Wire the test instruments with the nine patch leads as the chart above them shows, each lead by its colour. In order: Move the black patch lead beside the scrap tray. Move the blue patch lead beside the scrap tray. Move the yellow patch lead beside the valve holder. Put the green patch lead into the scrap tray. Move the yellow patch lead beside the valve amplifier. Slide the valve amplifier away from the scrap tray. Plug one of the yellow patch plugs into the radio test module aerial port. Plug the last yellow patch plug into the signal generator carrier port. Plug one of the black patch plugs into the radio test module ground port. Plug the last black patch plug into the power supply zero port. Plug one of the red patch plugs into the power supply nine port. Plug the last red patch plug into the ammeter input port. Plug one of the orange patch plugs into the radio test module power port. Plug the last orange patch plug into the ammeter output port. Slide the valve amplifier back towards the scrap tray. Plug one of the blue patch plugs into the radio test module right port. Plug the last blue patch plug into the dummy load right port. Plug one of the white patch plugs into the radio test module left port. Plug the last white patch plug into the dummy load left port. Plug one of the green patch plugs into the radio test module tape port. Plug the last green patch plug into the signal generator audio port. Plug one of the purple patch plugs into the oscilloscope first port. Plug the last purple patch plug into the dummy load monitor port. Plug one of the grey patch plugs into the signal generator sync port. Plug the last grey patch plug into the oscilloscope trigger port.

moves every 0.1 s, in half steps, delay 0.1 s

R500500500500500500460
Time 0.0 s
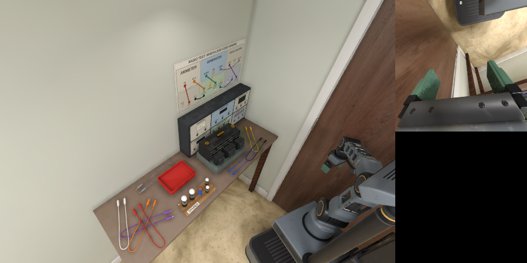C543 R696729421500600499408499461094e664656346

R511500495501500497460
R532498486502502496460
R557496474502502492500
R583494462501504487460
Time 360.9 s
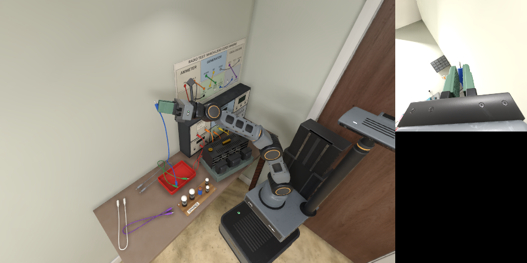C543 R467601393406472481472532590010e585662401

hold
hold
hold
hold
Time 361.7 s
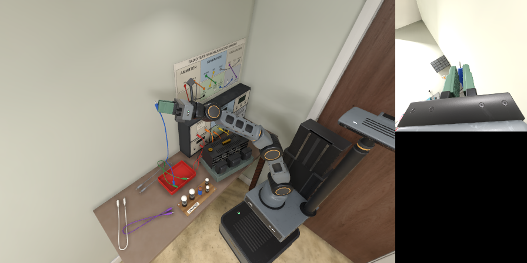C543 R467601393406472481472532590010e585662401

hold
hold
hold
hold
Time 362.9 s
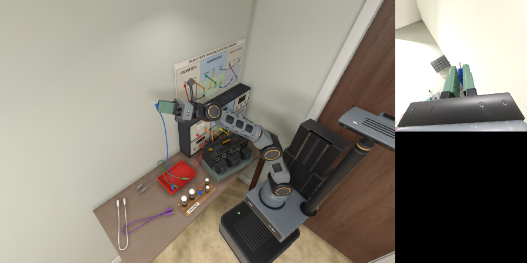C543 R467601393406472481472532590010e585662401

hold
hold
hold
hold
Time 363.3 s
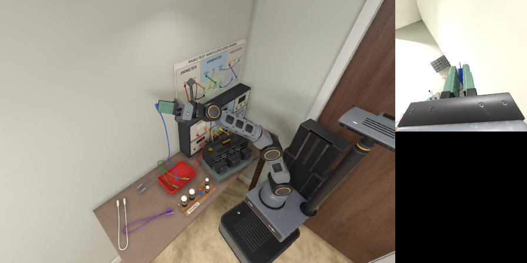C543 R467601393406472481472532590010e585662401

hold
hold
hold
hold
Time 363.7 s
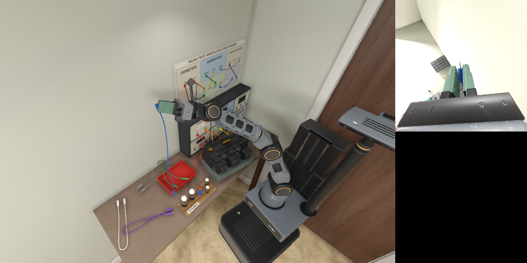C543 R467601393406472481472532590010e585662401

hold
hold
hold
hold
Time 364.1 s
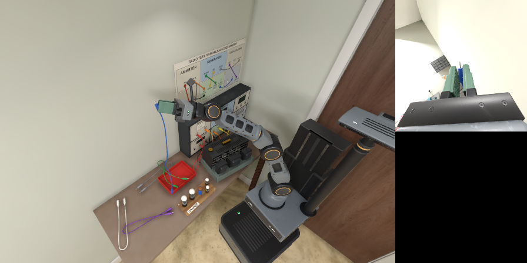C543 R467601393406472481472532590010e585662401

hold
hold
hold
hold
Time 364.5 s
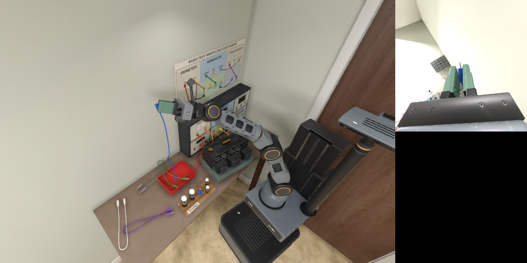C543 R467601393406472481472532590010e585662401

hold
hold
hold
hold
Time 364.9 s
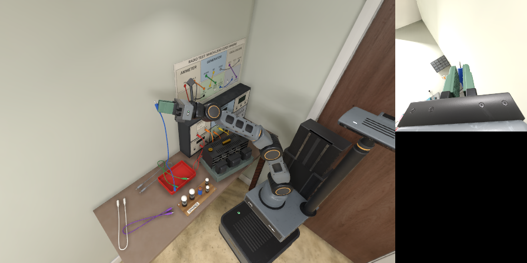C543 R467601393406472481472532590010e585662401

hold
hold
hold
hold
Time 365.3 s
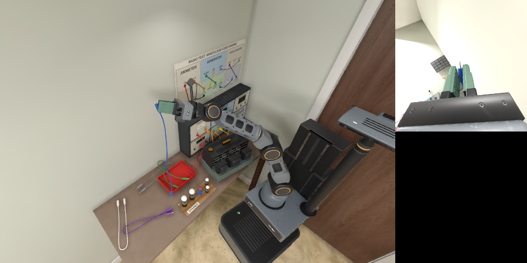C543 R467601393406472481472532590010e585662401

hold
hold
hold
hold
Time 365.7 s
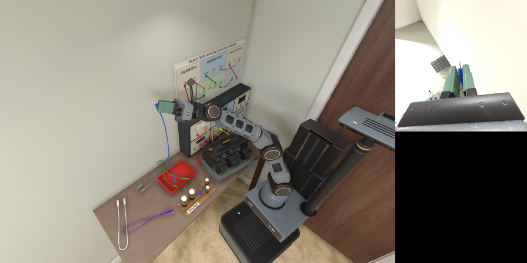C543 R467601393406472481472532590010e585662401

hold
hold
hold
hold
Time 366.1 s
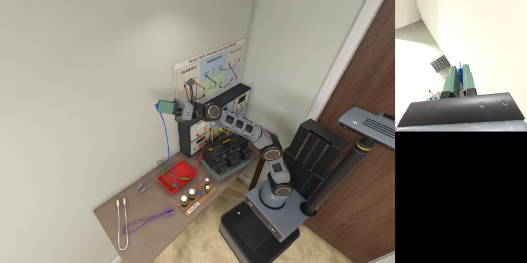C543 R467601393406472481472532590010e585662401

hold
hold
hold
hold
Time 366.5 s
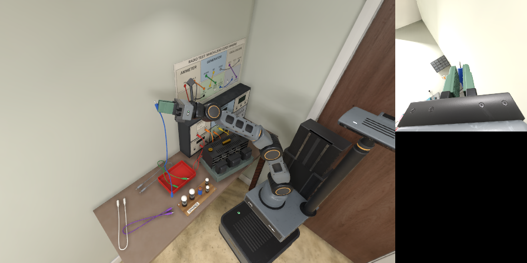C543 R467601393406472481472532590010e585662401

hold
hold
hold
hold
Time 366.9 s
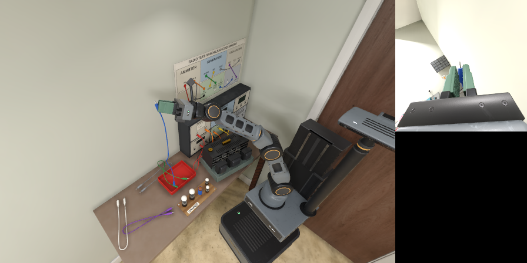C543 R467601393406472481472532590010e585662401

hold
hold
hold
hold
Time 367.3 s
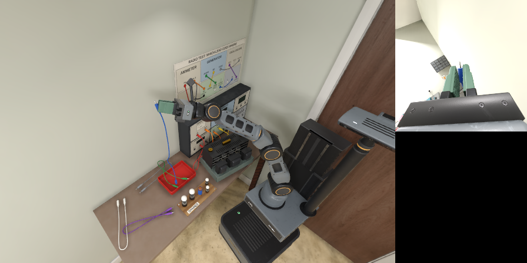C543 R467601393406472481472532590010e585662401

hold
hold
hold
R519480507506502501500
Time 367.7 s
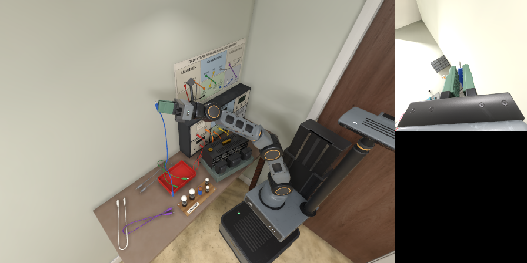C543 R467601393406472481472532590010e585662401

R537460516511504502500
R556442527515504505500
R558438534514506507500
R559436542514508507500
